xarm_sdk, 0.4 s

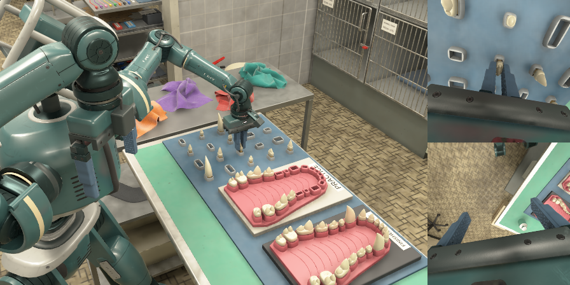R 299 -186 477, 0 0 -100, 0 100 0, 110. L 294 539 43, 0 0 -100, -69 -73 0, 11. Base. Camera 654 -656 910, -29 77 -57, 94 35 -1
right.set_servo_cartesian([299.4, -185.6, 477.4, -180.0, 0.0, -180.0])
right.set_gripper_position(850)
left.set_servo_cartesian([294.5, 539.4, 42.6, -179.9, 0.2, -43.3])
left.set_gripper_position(86)
base.move(0.0, 0.0, 0.0)

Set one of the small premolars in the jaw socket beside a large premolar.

right.set_servo_cartesian([299.3, -185.8, 477.4, -180.0, 0.0, -180.0])
left.set_servo_cartesian([309.4, 527.1, 102.4, -179.8, 0.1, -37.5])
left.set_gripper_position(3)
base.move(-0.1, -0.1, 0.0)
